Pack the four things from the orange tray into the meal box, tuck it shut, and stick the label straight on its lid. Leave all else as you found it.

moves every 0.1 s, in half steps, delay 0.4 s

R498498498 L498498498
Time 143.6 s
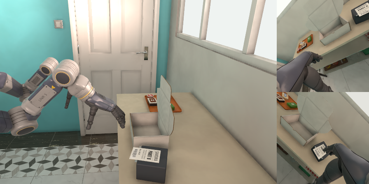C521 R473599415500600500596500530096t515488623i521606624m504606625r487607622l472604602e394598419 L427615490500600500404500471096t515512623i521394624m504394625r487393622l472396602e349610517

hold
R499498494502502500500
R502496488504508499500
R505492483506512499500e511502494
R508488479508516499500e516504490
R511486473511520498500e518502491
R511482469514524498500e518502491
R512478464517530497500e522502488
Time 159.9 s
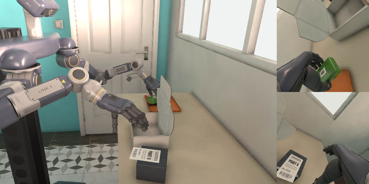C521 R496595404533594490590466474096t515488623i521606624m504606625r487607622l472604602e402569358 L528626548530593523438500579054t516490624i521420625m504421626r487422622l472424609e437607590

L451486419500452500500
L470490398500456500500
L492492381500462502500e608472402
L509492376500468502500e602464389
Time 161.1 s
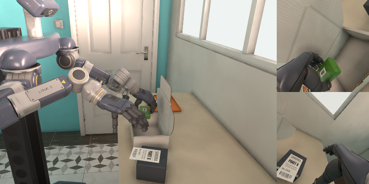C521 R496595403533594491590466474096t515488623i521606624m504606625r487607622l472604602e402569358 L513620487500593538400499502054t516490624i521420625m504421626r487422622l472424609e469602543

L502572488
L500578502
L499570504
L500554502
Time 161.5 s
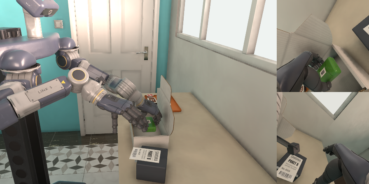C521 R496595403533594491590466474096t515488623i521606624m504606625r487607622l472604602e402569358 L516628464495593538401500488054t516490624i521420625m504421626r488422622l472424609e468595516

L498538502
L498520502
hold
hold
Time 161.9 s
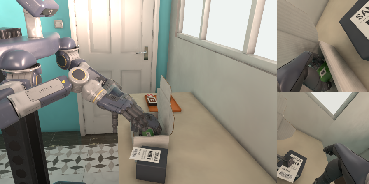C521 R496595404533594491590466474096t515488623i521606624m504606625r487607622l472604602e402569358 L516642464495593537401500488054t515489625i521420625m505421626r488422621l472424609e466601516

hold
L498502502500500500500t499492499i499501500m500505499r500500501
Lt500497500i500501500m500502500r500500501
L498500502t500501500i500499500m500499500r500499500l500499500
Lt500502500i501498500m500498500r500498499l500497500
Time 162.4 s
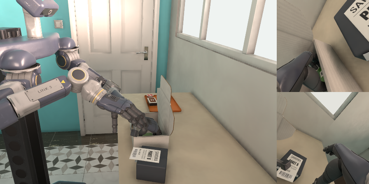C521 R496595403533594491590466474096t515488623i521606624m504606625r487607622l472604602e402569358 L516646464496593537401500488054t515490625i521420625m504421626r488423621l472424609e464603516

Lt500503500i500496500m500496500r500497499l500496500
Lt500504500i500495500m500495500r500496500l500495500
Lt500507500i500491500m500489500r500489501l500485499
Lt500505500r500490501
hold
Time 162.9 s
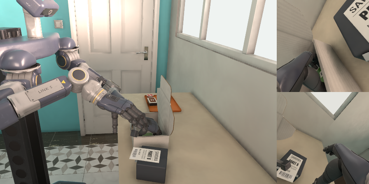C521 R496595403533594491590466474096t515488623i521606624m504606625r487607622l472604602e402569358 L516646464496593537401500488058t515492625i521419625m504419626r488421621l472422609e464603516

Lm500499499r500497500
L498494502
L497472504t500499500
L499444504e514474500
